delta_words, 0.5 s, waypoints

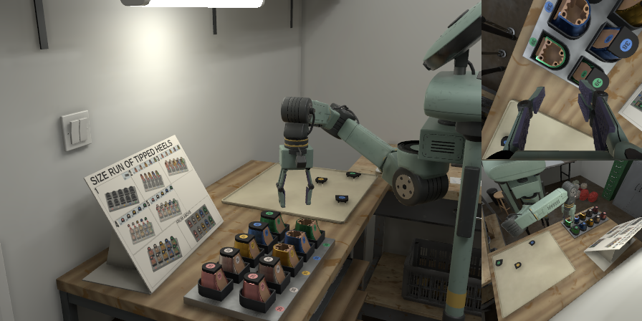R 139 483 1242, -1 100 -1, -100 -1 -7, 59. Base. Camera 1451, -1 29 96, 100 2 0

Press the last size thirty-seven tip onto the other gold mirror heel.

R right 63 away 198 tipaway 1 ccw 29
